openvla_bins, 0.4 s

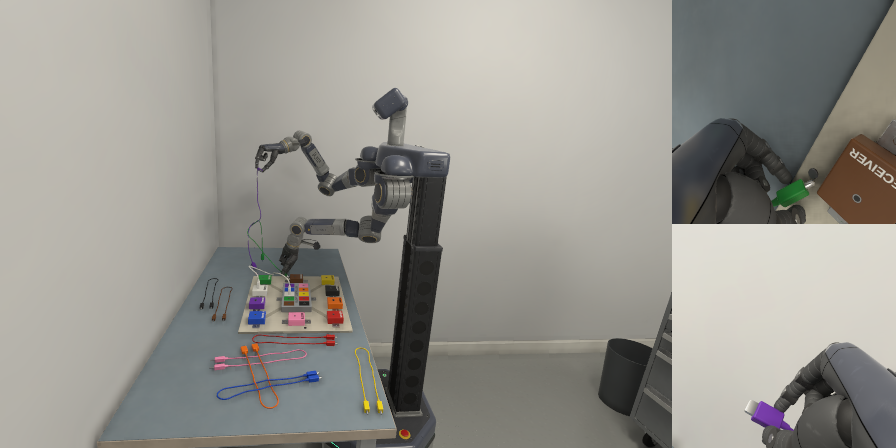R -322 -242 1530, -46 89 -6, -75 -42 -51, 6, tips 16 31 125, 16 59 126, 6 44 65, -10 42 58, -21 41 53. L -230 218 1602, -45 88 -13, -5 -16 -99, 11, tips 15 -28 125, 15 -66 125, 6 -44 74, -10 -40 66, -22 -39 60. Base. Camera 1485, 5 -96 -27

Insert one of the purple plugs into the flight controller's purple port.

128 128 128 128 128 128 0 128 128 128 128 128 128 128 128 128 128 128 128 128 128 128 128 128 128 128 128 128 9 128 123 128 129 131 128 128 128 128 128 128 128 128 128 128 128 128 128
